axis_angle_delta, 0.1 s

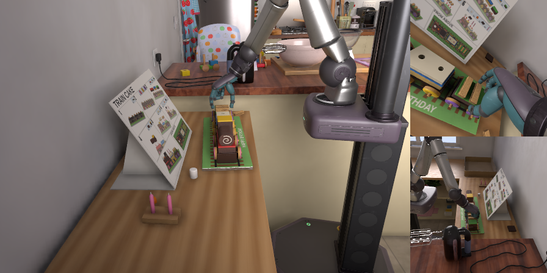R 478 -75 91, -1 1 -100, 97 26 -1, 41, tips 15 8 124, 15 85 125, 6 44 70, -10 41 62, -21 40 56. Base. Camera 203 1124 494, 26 -88 -40, -96 -27 -4

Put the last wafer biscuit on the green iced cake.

position: 0.0 0.0 0.0; gripper: 4.3; thumb: 0.0 -0.1 0.0; index: 0.0 0.1 0.0; middle: 0.0 0.0 0.4; ring: 0.0 -0.1 0.2; little: 0.0 -0.2 0.2
base: 0.0 0.0 0.0
